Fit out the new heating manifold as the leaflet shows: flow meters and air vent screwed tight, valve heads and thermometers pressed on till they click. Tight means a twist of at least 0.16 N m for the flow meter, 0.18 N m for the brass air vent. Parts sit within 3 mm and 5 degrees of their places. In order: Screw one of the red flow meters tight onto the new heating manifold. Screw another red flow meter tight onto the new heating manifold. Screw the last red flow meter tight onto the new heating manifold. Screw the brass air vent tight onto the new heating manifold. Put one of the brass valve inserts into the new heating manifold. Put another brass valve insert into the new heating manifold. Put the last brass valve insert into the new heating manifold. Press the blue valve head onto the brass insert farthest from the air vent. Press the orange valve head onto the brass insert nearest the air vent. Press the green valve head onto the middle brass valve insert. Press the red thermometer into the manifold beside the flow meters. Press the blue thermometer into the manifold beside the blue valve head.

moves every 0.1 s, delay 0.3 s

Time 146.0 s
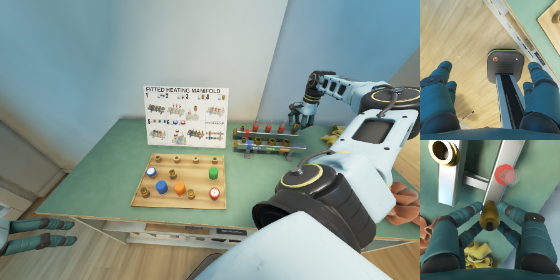C544 R609605387500600500476500597020t519482631i519518631m481518631r481482631e597540312 L415584257500600499575500566111t519566631i519434631m481434631r481566631e386556192 E459544

R500499499500469500500
R500499499500450500500e501505499
R500499498500435500500
R500499498500428500500
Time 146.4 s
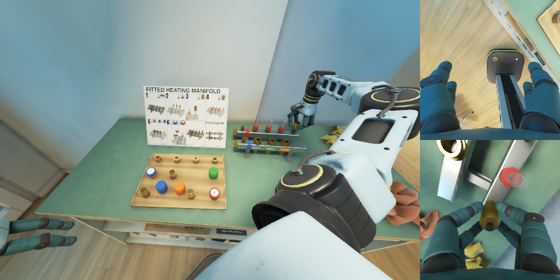C544 R609605387500600500460500592019t519482631i519517631m481517631r481483631e597540312 L415584257500600499575500566111t519566631i519434631m481434631r481566631e386556192 E459544

R500499499500426500500
R500499499500425500500
R500499499500425500500
R500499499500425500500
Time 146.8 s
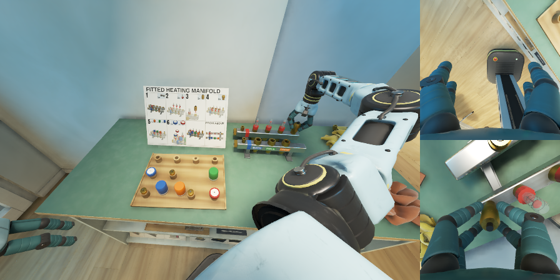C544 R609605387500600500411500547019t519482631i519517631m481517631r481483631e597541312 L415584257500600499575500566111t519566631i519434631m481434631r481566631e386556192 E459544

R500499498500425500500
R500499498500425500500
R500499498500425500500e502506499
R500498499500425500500
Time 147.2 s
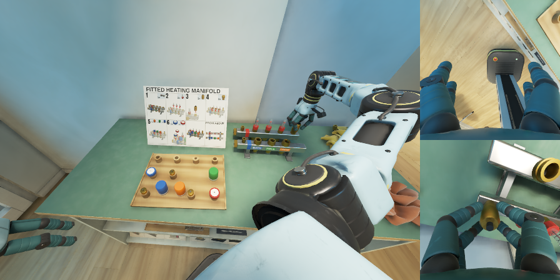C544 R609605387500600500406500467019t519482631i519517631m481517631r481483631e597541312 L415584257500600499575500566111t519566631i519434631m481434631r481566631e386556192 E459544

R499498499500425501500
R500499499500424500500
R499499499500424500500
R499499499500424500500
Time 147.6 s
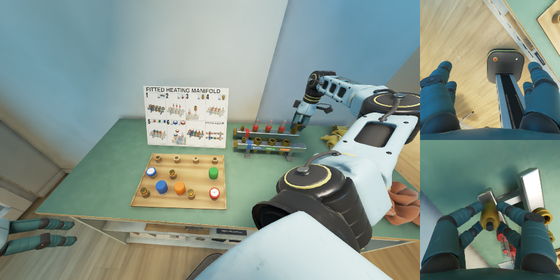C544 R609605387500600500460500409019t519482631i519517631m481517631r481483631e598542311 L415584257500600499575500566111t519566631i519434631m481434631r481566631e386556192 E459544

R500499499500425500500
R500499499500425501500
R500499499500425501500
R500499498500425501500
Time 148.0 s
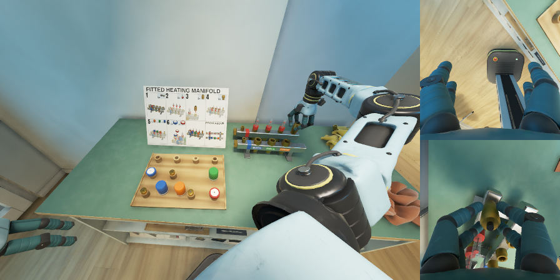C544 R609605387500600500530500405019t519482631i519517631m481517631r481483631e598543311 L415584257500600499575500566111t519566631i519434631m481434631r481566631e386556192 E459544

R500499498501425500500
R500499498501425500500
R500499499501425500500
R500499499500425500500e500504502
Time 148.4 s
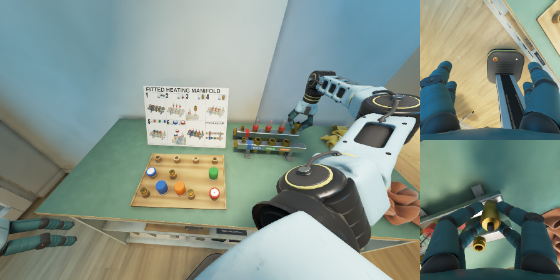C544 R609605387500600499594500467019t519482631i519517631m481517631r481483631e598543312 L415584257500600499575500566111t519566631i519434631m481434631r481566631e386556192 E459544

R500499499500425500500
R500499499500426500500t500505500i500495500m500495500r500505500
R500499499500436500500
R500499498500449500500i500495500
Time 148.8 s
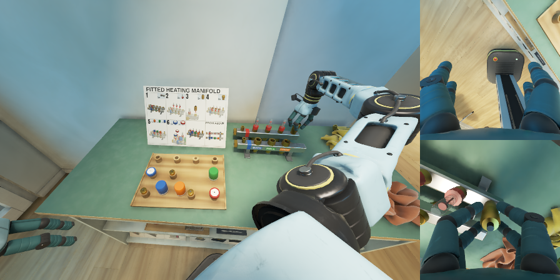C544 R609605387500600500589500546019t519482631i519517631m481517631r481483631e598543311 L415584257500600499575500566111t519566631i519434631m481434631r481566631e386556192 E459544

R500499498500467500500t500505500i500495500m500495500r500505500
Rt500505500i500495500m500495500r500505500
Ri500495500m500495500r500505500
Rt500504498i500493497m500493497r500507497
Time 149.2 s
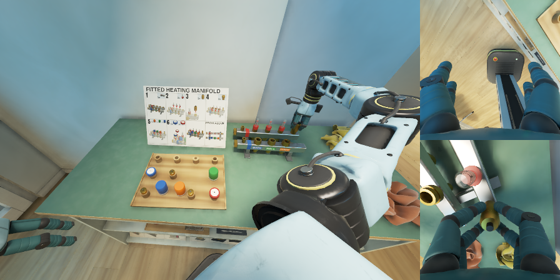C544 R609605387500600500540500592010t519487631i519513631m481513631r481487631e598543311 L415584257500600499575500566111t519566631i519434631m481434631r481566631e386556192 E459544

Rt500513493i500478488m500479488r500522488
Rt500522487i500466477m500467477r500534477
R500499499500502500500t500524485i500464473m500464473r500537473
R499498498500512500500i500466475m500467475r500534475
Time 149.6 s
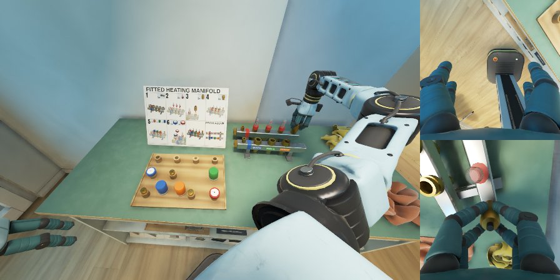C544 R609605387500600500531500595004t519491631i519510631m481510631r481490631e598543311 L415584257500600499575500566111t519566631i519434631m481434631r481566631e386556192 E459544

R499497498500524500500t499519488
R499497498500543500500m500468476
R499497498500558500500e500504501
R499497498500569500500
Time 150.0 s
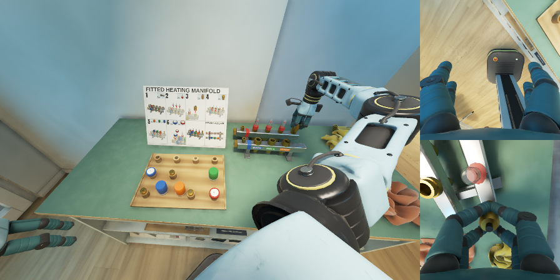C544 R609606387500600500536500593000t520496628i519506629m481506629r481494629e598543311 L415584257500600499575500566111t519566631i519434631m481434631r481566631e386556191 E459544

R499497498501573500500
R499497498501575500500
R499497498500576500500
R499497499500576500500
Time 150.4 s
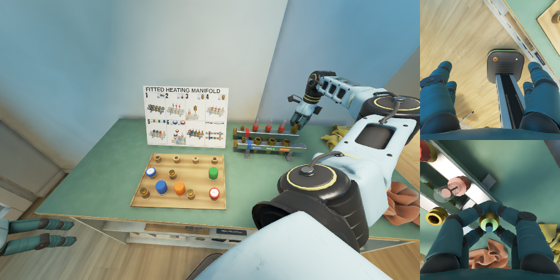C544 R609606387500600500583500556000t520496628i519506629m481506629r481494629e598544311 L415584257500600499575500566111t519566631i519434631m481434631r481566631e386556191 E459544

R499497499500576500500
R499497499501576500500
R499497499501576499500
R499497499500575499500
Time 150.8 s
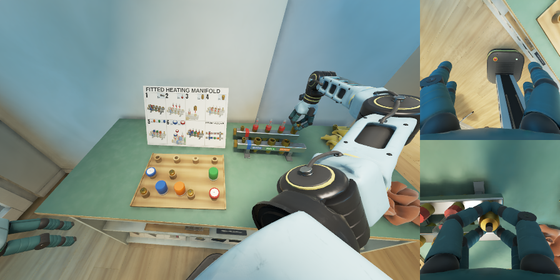C544 R609606387500600500599500487000t520496628i519506629m481506629r481494629e598543311 L415584257500600499575500566111t519566631i519434631m481434631r481566631e386556191 E459544

R499497499500575500500e500503501
R499497500500575500500
R499497500501576500500
R499497499501576500500
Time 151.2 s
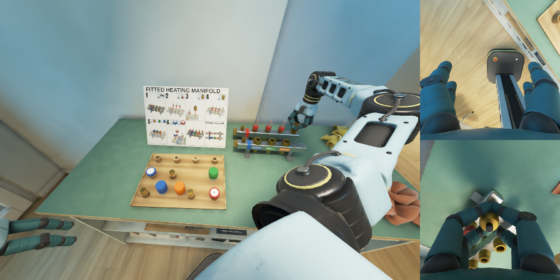C544 R609606387500600500550500413000t520496628i519506629m481506629r481494629e598542311 L415584257500600499575500566111t519566631i519434631m481434631r481566631e386556192 E459544

R500497499501576499500
R500497499500576500500
R500497499500576500500
R500497499500576500500
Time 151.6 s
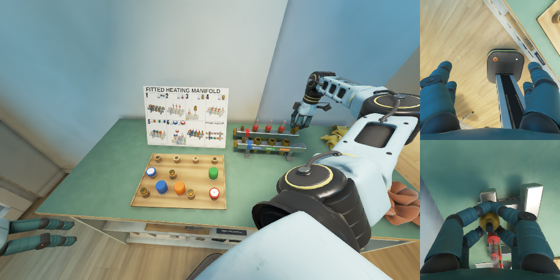C544 R609606387500600500470500405000t520496628i519506629m481506629r481494629e598543311 L415584257500600499575500566111t519566631i519434631m481434631r481566631e386556192 E459544

R500497499500576500500
R500497499500575500500
R500497499500575500500
R500497499500575500500e499501501
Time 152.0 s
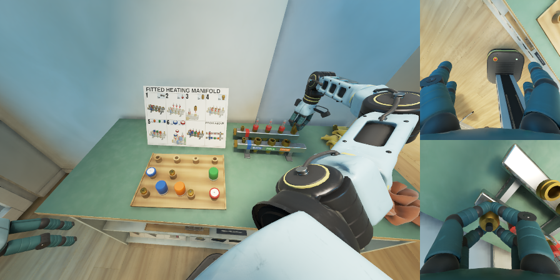C544 R609606387500600500414500448000t520496628i519506629m481505629r481494629e598542311 L415584257500600499575500566111t519566631i519434631m481434631r481566631e386556192 E459544

R500497498500576500500
R500498498500576500500
R500498498500574500500
R500497498500564500500
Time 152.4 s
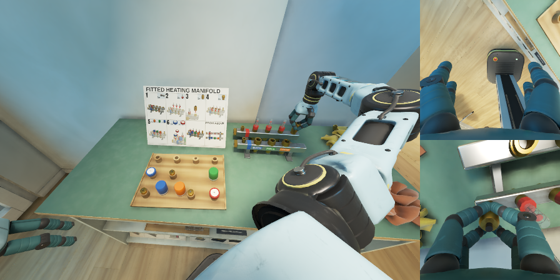C544 R609606387500600500407500537000t520496628i519506629m481505629r481494629e597541311 L415584257500600499575500566111t519566631i519434631m481434631r481566631e386556192 E459544

R500497498500551500500i500468476m500469477r500532476
R500497498500532500500t499512493i500476484m500477485r500524484
R500497498500517500500t499498500i500495496m500496497r500505496
Rt499488503i500509501m500510502r500491501
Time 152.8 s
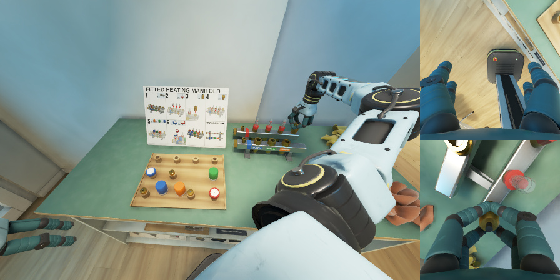C544 R609606387500600500459500591000t520496628i519506629m481505629r481494629e597540311 L415584257500600499575500566111t519566631i519434631m481434631r481566631e386556191 E459544

Rt499488503i500512502m500513502r500489502
Rt499487503i500513502m500513502r500488502
Rt499491502i500511502m500511502r500490502
Rt499497501i500504501m500503501r500496501
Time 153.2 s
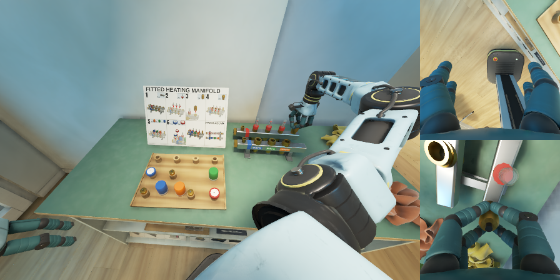C544 R609606387500600500479500598000t520493628i519507629m481507629r481492629e597540312 L415584257500600499575500566111t519566631i519434631m481434631r481566631e386556191 E459544

Rt499501500i500499500m500499500r500501500
R499500498500497500500
R499499498500493500500
R499499498500490500500
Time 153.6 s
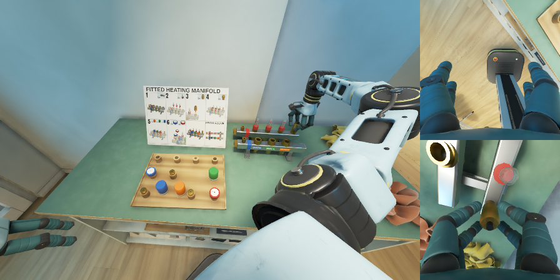C544 R609605387500600500479500598024t519480632i519520631m481520631r481480632e597540312 L415584257500600499575500566111t519566631i519434631m481434631r481566631e386556192 E459544

R500499499500489500500
R500499499500489500500
R500499499500486500500
R500499498500471500500
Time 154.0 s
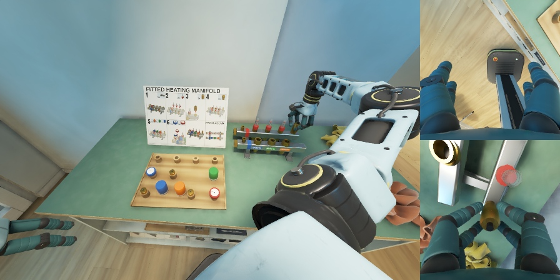C544 R609605387500600500472500596019t518482631i519518631m481518631r481482631e597540312 L415584257500600499575500566111t519566631i519434631m481434631r481566631e386556192 E459544

R500499498500455500500
R500499498500442500500e502505499
R500499499500435500500
R500499499500433500500
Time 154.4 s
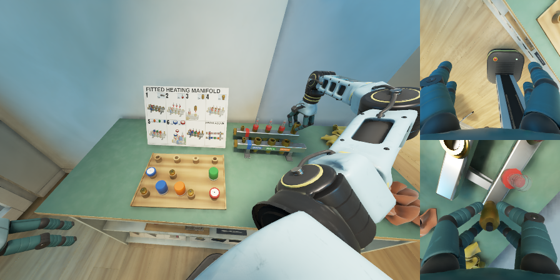C544 R609605387500600500453500588019t518482631i519518631m481518631r481482631e597540312 L415584257500600499575500566111t519566631i519434631m481434631r481566631e386556192 E459544

R500499499500432500500
R500499499500432500500
R499499499500432500500
R500499499500432500500
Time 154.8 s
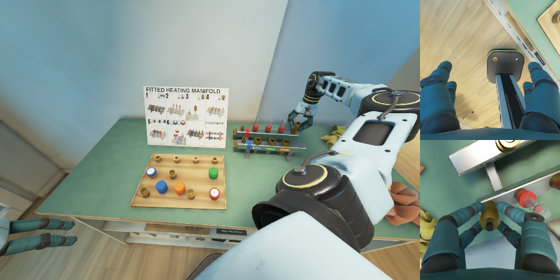C544 R609606387500600500407500538019t518482631i519518631m481518631r481482631e597541312 L415584257500600499575500566111t519566631i519434631m481434631r481566631e386557192 E459544

R500499498500432500500
R500499498500432501500
R500498498500432501500
R500498499500432500500
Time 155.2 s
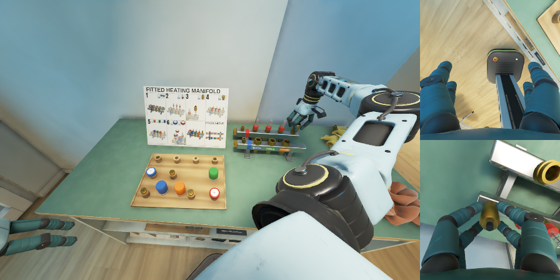C544 R609606387500600500404500474019t518482631i519518631m481518631r481482631e597542312 L415584257500600499575500566111t519566631i519434631m481434631r481566631e386557192 E459544

R500499499501432500500e502506499
R499499499501432500500
R499499499500433500500t500506500i500495500m500495500r500506500
R500499498500442500500
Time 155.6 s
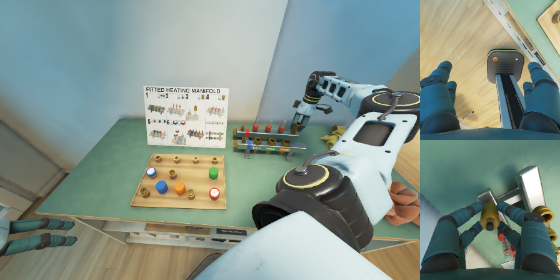C544 R609606387500600500455500411019t518482631i519518631m481518631r481482631e597542312 L415584257500600499575500566111t519566631i519434631m481434631r481566631e386557192 E459544

R500499498500454500500t500506500i500495500m500495500
R500499498500471500500t500506500i500495500m500495500r500506500
Rt501500500i500495500m500495500r500506500
R500499499500494500500i500495500m500495500r500506500
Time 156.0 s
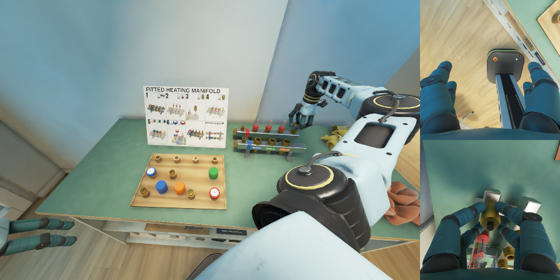C544 R609605387500600500523500403011t518487631i519514631m481514631r481487631e598543311 L415584257500600499575500566111t519566631i519434631m481434631r481566631e386556192 E459544

Rt500506498i500493498m500494498r500507497
Rt499515494i500482491m500483491r500519490
Rt499521489i500473483m500474484r500528482
Ri500472483m500474484
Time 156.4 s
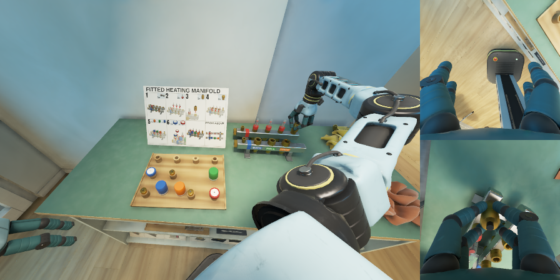C544 R609605387500600500540500409007t519488632i519511632m481510632r481490632e598543311 L415584257500600499575500566111t519566631i519434631m481434631r481566631e386556192 E459544

R500498498501505500500t499519489i500471481m500473483r500526483
R500498499501510500500t499517491i500472483r500526483
R500498499501517500500t499518490i500469480m500471481r500529480
R500498499500522500500t499515492i500474484m500476485r500524484
